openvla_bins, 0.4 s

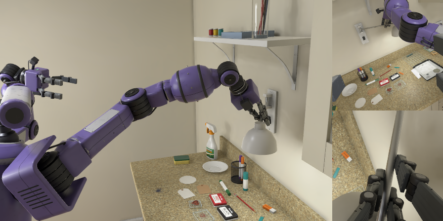R 369 26 1150, 63 62 48, 77 -42 -48, 11. L -382 -100 1190, 98 19 -6, -12 32 -94, 128. Camera 1727, -5 -96 -27

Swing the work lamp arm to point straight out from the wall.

83 123 156 152 173 150 17 128 128 128 128 128 128 255
